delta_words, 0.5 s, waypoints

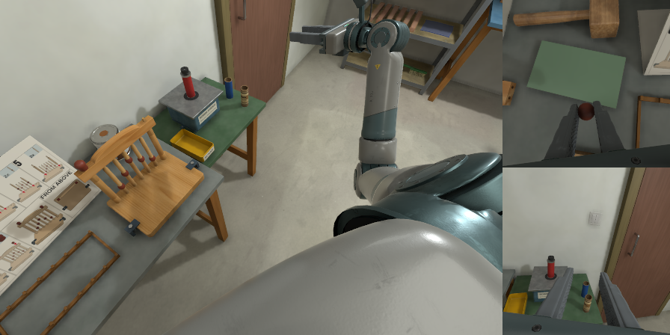R 147 349 725, -64 30 71, 75 0 67, 44. L -759 694 -117, -33 94 11, 31 0 95, 26. Base. Camera 806, 0 83 56, 100 0 0

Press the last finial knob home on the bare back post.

R right 0 tipaway 0 L right 44 up 70 away 186 cw 21 close 10 B500500500
